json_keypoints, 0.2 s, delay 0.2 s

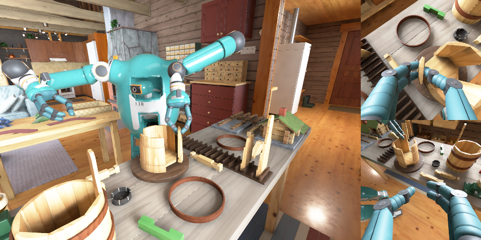R 426 -277 207, 31 70 -64, 91 -41 0, 23, tips 0 -20 146, 12 19 147, -12 20 147. L 486 122 140, 49 -4 -87, -12 -99 -3, 4, tips 0 11 145, 12 -10 147, -12 -10 146. Base. Camera 1045 46 364, -94 14 -31, 15 99 -1
{"right": {"points": [388.7, -361.0, 284.2, 406.9, -268.4, 207.0, 445.9, -285.8, 207.2], "thumb": [0.0, -20.4, 145.6], "index": [11.5, 19.4, 146.7], "middle": [-11.5, 19.5, 146.8]}, "left": {"points": [427.5, 127.0, 245.0, 484.8, 110.7, 140.2, 487.7, 134.2, 140.8], "thumb": [0.0, 10.7, 144.8], "index": [11.5, -9.6, 146.6], "middle": [-11.5, -10.4, 146.4]}, "base": [0.0, 0.0, 0.000]}

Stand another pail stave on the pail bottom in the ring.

{"right": {"points": [388.9, -360.9, 284.5, 407.0, -268.3, 207.3, 446.2, -285.8, 207.4], "thumb": [0.0, -20.3, 145.7], "index": [11.5, 20.1, 146.4], "middle": [-11.5, 19.6, 146.9]}, "left": {"points": [426.2, 120.3, 234.5, 484.3, 107.8, 129.8, 486.4, 127.7, 130.5], "thumb": [0.0, -18.2, 127.3], "index": [11.5, 14.5, 134.1], "middle": [-11.5, 13.1, 134.0]}, "base": [0.0, 0.1, 0.000]}
